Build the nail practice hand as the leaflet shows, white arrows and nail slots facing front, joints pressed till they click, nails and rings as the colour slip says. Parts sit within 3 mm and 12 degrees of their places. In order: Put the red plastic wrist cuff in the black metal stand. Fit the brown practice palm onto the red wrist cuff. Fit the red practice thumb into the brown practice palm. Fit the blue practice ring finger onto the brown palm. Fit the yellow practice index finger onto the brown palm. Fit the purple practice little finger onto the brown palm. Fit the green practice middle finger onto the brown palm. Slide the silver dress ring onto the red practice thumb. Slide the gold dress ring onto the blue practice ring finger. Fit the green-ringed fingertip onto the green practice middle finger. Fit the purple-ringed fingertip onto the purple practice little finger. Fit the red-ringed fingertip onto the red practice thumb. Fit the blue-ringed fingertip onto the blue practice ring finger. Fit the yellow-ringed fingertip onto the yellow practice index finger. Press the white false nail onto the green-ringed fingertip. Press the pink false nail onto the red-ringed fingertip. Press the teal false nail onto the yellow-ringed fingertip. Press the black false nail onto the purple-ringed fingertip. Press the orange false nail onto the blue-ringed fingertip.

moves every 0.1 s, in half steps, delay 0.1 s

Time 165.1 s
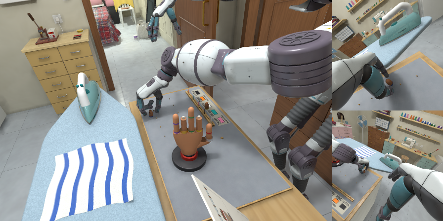C537 R495577511512597477410500456119t521486652i530630654m506630654e595549610 L470635431497600499594503533017t522468654i523415655m509446592e566553350

Lt500495500i500505500e497492503
Lt500495500i501505500
Lt500495499i501505500
Lt500495499i501505500
Lt499495500i500504500
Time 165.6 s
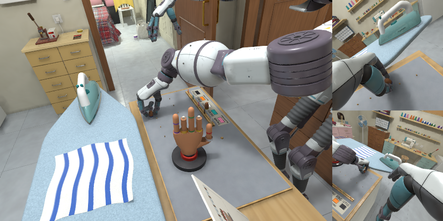C537 R495577511511597477410500456119t521486652i530630654m506630654e595549610 L471636431497600499594503533005t522460653i524423655m509446592e566552350

L499498498t500498499i500503499
L500486500t501489496i502511496m500500497
L502470499499502498500t502481493i503519493m500501496
L504450492499508498500t503479492i504521492
L509438480500516500500t503479493m500500496
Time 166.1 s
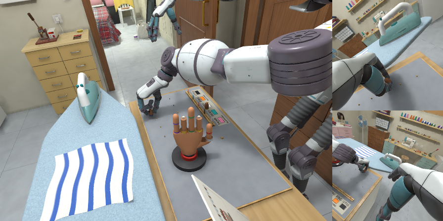C537 R495577511512597477410500456119t521486652i530630654m506630654e595549610 L471630431497600498595503531001t521457652i524425654m509446589e566549348

L522432458500534500500m500500496e537452425
L534432435500550500500m500500496e558446397
L540432420502560499500m500500496e576446385
L543436417502564499500e583452390
L542436419502566499500m500500496e584452401
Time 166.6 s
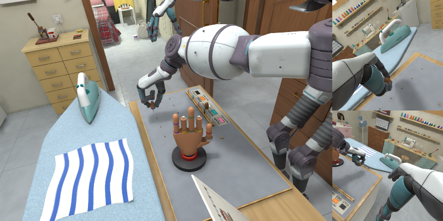C537 R495576510511597477410500456119t521486652i530630654m506630654e595549610 L478615417496600499600504495001t521457652i525425654m509446583e580537325

L541440421503566497500e579444416
L537442425503562497500e572448433
L535444429503558497500t505480493m500498498
L533446431503556497500
L533448431503554497500
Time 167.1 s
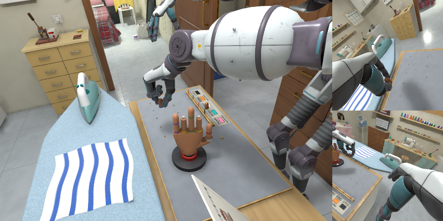C537 R495576511511597477410500456119t521486652i530630654m506630654e595549610 L487600398496600501583504444001t521457652i525425654m509445579e598527308

L535448429503556497500e543528467
L538444427500560497500
L540440423500564497500
L539436421500566497500
L538448424502564496500
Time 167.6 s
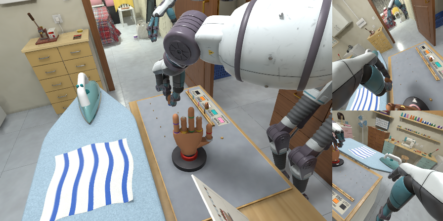C537 R495576510511597477410500456119t521486652i530630654m506630654e595549610 L496585380497600502544504410001t521457652i526425654m509444579e607532301

L533480436502554496500e497504503
L524512451499540496500
L512536474499522496500
L504542492
L500528500
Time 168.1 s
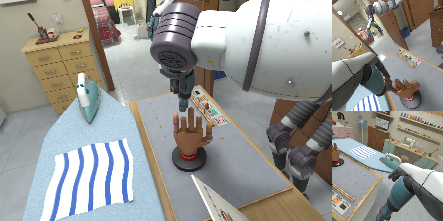C537 R495577510512597477410500456119t521486652i530630654m506630654e595549610 L503585367499600504510504401001t521457652i526425654m509444579e607536301

hold
Lt506480493
hold
hold
L499502498503500500500
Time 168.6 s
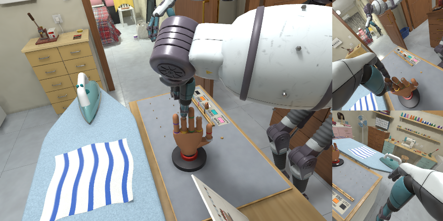C537 R496576511511597477410500456119t521486652i530630654m506630654e595549610 L503587367500600504510504401002t523457652i526425654m509444579e606536301

L499504498505500503500
L500504497508500504500
L502504499507500502500
L502506499506500501500
L500510500
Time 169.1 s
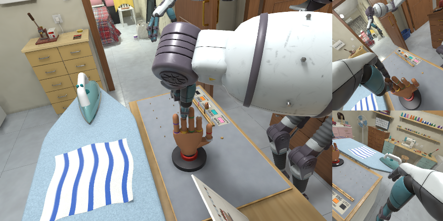C537 R495576510511597477410500456119t521486652i530630654m506630654e595549610 L503588367498600508510509401002t523457652i525425654m509444579e608538300

L499512498
L500512500
L500508500
hold
hold
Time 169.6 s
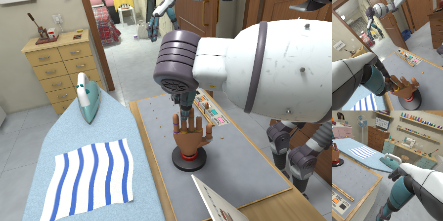C537 R495576511511597477410500456119t521486652i530630654m506630654e595549610 L503590367498600509510509401002t523457652i526425654m509444579e608540300

hold
L500508500500504500500
L500514500499506498500
L498518501499508498500e488498507
L497518500497508500500
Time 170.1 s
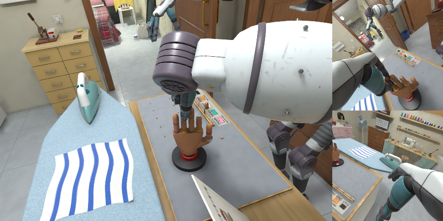C537 R496576511511597477410500456119t521486652i530630654m506630654e595549610 L503590367499600509507509401001t523457652i525425654m509444579e607540301

L498514501
L500510500499502498500
L500504500
L500496500
hold
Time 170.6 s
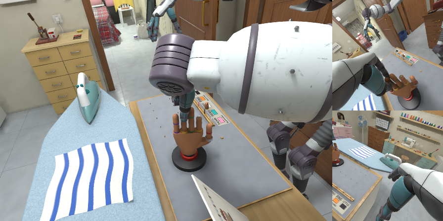C537 R496577511512597477410500456119t521486652i530630654m506630654e595549610 L503591367499600508504508400002t523457652i525425654m509444579e606539302

L500496500t503485495i501516495
Lt501495499i500505499
Lt500501500i501500500
Li501500500
Li500500499
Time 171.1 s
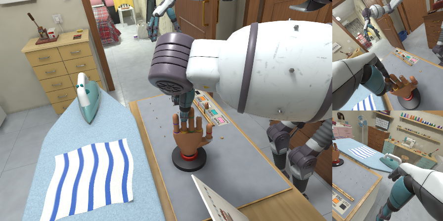C537 R495576511511597477410500456119t521486652i530630654m506630654e595549610 L502591367499600508504508400005t523459653i526423655m509444579e606539302

Lt500500499i500500499
L500500500t500502500i500497500
Lt500509500i499492500m500501504
Lt499510500i498491500m500500507
Lt499507500i498495500m500500507
Lm500500508
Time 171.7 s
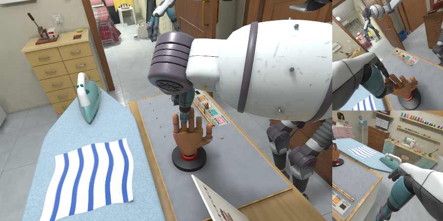C537 R495576511511597477410500456119t521486652i530630654m506630654e595549610 L502591367499600508504508400017t523468653i524415654m509445584e606539302

Lt499501501m499501506
Li499500500m499501506
Lm500500502
Lm500500502
hold
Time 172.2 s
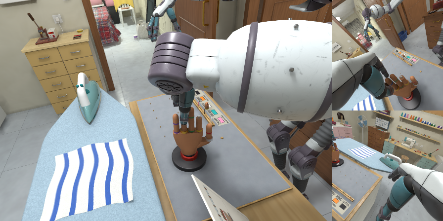C537 R495577511512597477410500456119t521486652i530630654m506630654e595549610 L502591367499600508504508400019t522470653i522414654m508446593e606539302

hold
L500480500
L501458502
L506436513498496501500
L514434530500492503500e511468491
L526456556499488506500e521474485
L536492582498482507500e527488483
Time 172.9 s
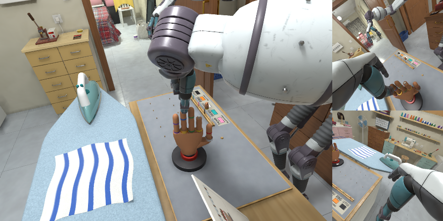C537 R495577510512597477410500456119t521486652i530630654m506630654e595549610 L504578371498600508508508401019t522470653i522414654m508446593e608533300

L541528590498480507500e526502484
L540542589498480507500e521504488
L537556586498480507500e518510490
L536560584499480508500e509508495
L536564582501482507500e502508499
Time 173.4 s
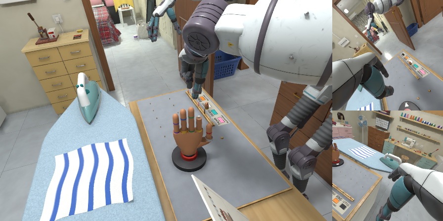C537 R495576511511597477410500456119t521486652i530630654m506630654e595549610 L514587393491600503525505403019t522470653i522414654m508446593e612534298

L536566582499482506500
L534562581498482507500
L536566582496482508500
L536566582496482508500
L535566583498482507500
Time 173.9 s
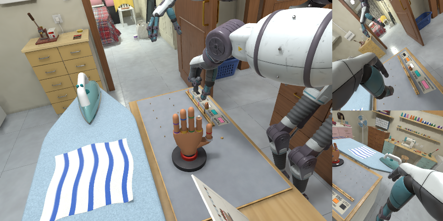C537 R495576511512597477410500456119t521486652i530630654m506630654e595549610 L523603413486599499540504408019t522470653i522414654m508446593e607536300

L534566581497482505500
L535566580497482505500
L531566575495482507500
L528566568495484507500
L519558544e476552530
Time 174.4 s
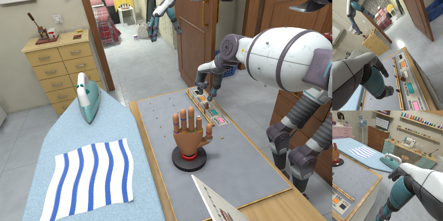C537 R495577511512597477410500456119t521486652i530630654m506630654e595549610 L532620432482598493554503416019t522470653i522414654m508446593e597550310

L508548519500496503500e492534515
L501528502
hold
L500500500
hold
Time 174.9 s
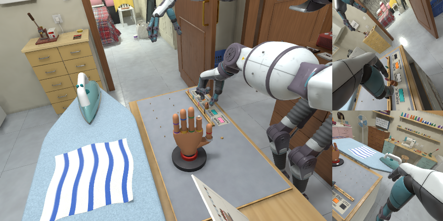C537 R495576510511597477410500456119t521486652i530630654m506630654e595549610 L534628436481598492556504417019t522470653i522414654m508446593e596554312

L501504502
L501516502500502500500
L501530502
L501538502
L498534501498502501500t500497500
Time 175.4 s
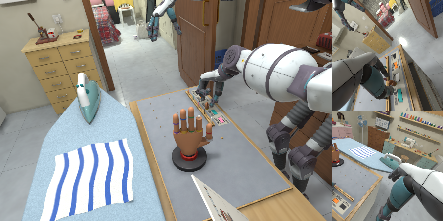C537 R495577511512597477410500456119t521486652i530630654m506630654e595549610 L534632437481598492555504417019t522470653i522414654m508446593e596558312

L500522500t499494500i500504501
L500508500500500500500
L500500500t500495500i501505500
Lt500495500i501507500
Lt500495500i501507500
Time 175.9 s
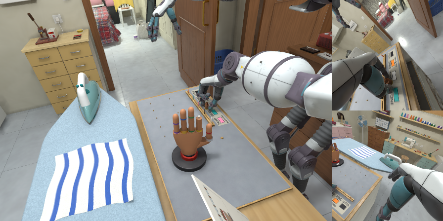C537 R495576511511597477410500456119t521486652i530630654m506630654e595549610 L534636437481598492555504416010t521463653i523419655m508446593e596559313

Lt500495500i501506500
Lt500495500i501507500
Lt501495498i501507498
Lt501486496i502515495m500500497
Lt503478492i504522491m500501496
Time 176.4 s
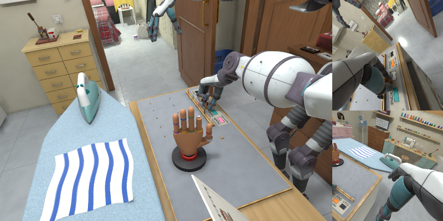C537 R495577511512597477410500456119t521486652i530630654m506630654e595549610 L534636437481598492555504416003t521460654i524426656m508446593e596559313

Lt503476491i504522491
L500498500t504475491i503523491m500500496
L500486500t505476492m500500496
L500470500t506476492m500500496
L498450494500492500500t507476492i504522492m500500496e498470494
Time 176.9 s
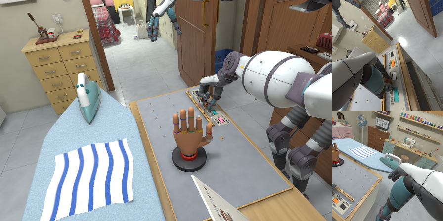C537 R495577511512597477410500456119t521486652i530630654m506630654e595549610 L534634437481598492555504416001t519458653i524427655m508446586e596558312

L496438483500482500500
L488432458500462500500m500500496
L485434437499442498500
L480436426499430498500m500499497e511486488
L479438424498426501500e503480495
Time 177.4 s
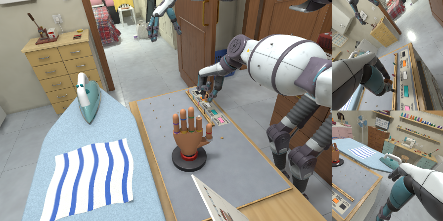C537 R495577511512597477410500456119t521486652i530630654m506630654e595549610 L532618427485598486578503437001t519458653i525427655m508446581e599553309

L477440423498426501500e496476501
L477440425497426500500t507475491m500499499
L477440423497426500500
L477438423497426500500e479474512
L476438421497426500500e477470514
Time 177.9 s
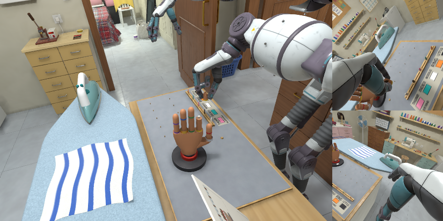C537 R495577511512597477410500456119t521486652i530630654m506630654e595549610 L526603407496598481600503497002t520458653i525427655m508444579e598548308

L477438423496426498500e473472517
L477440423496426498500e473456517
L476440424496426498500t507476491e474422516
L475438422496426498500e479394515
L476440421497426500500e484388516
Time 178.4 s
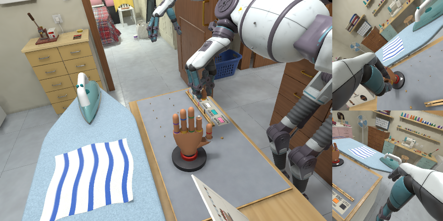C537 R495576510511597477410500456119t521486652i530630654m506630654e595549610 L521587387510598482581503558002t520458653i525427655m508444579e593532311

L478448420497426500500e490394516
L477458423497428500500e493402519
L480494436499442498500t507476492e491422523
L486532455499458498500e489446522
L492552475499478498500e488466520
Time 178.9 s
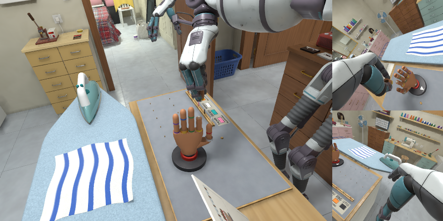C537 R496576511512597477410500456119t521486652i530630654m506630654e595549610 L516580369518598490536503593002t521458653i525427655m508444579e592511315

L496546493e490476516
L499526498e495484509
hold
hold
hold
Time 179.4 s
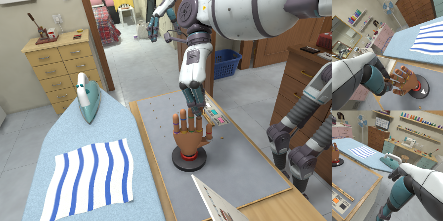C537 R495576511511597477410500456119t521486652i530630654m506630654e595549610 L515587367519598491530503595002t522458653i525427655m508444579e590508318

L500502500500494500500e497492505
L498502501497490500500e489488515
L497502503497490500500e487482519
L497502503499490498500e487484519
L497500500499490498500e490482516
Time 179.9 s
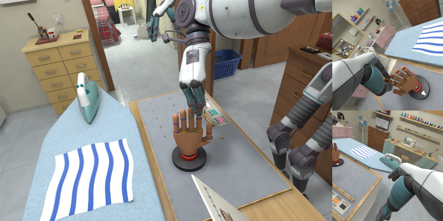C537 R495577511512597477410500456119t521486652i530630654m506630654e595549610 L515588368520598491524504597002t522458653i525427655m508444579e588505320

L499502498499490498500e492482515
L500506500e493482514
L500508500e495484509
L500514500e495494507
L500514500e495500504
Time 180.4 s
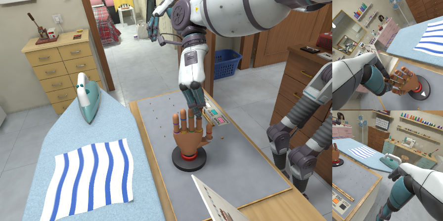C537 R495576511512597477410500456119t521486652i530630654m506630654e595549610 L515589368521597491519505598002t522458653i525427655m508444579e587501323

hold
hold
hold
L500508500500498500500
L500512500
